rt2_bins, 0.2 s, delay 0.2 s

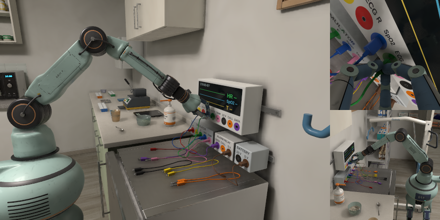R -126 -749 216, -2 -80 -60, -87 -29 41, 4, tips 0 -12 146, 3 2 141, -12 8 146. Base. Camera -951 -199 483, 90 -36 -24, -37 -93 0

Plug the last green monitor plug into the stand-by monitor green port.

0 127 127 127 128 128 128 255 128 128 128 128 128 128 128 128 128 128 128 128
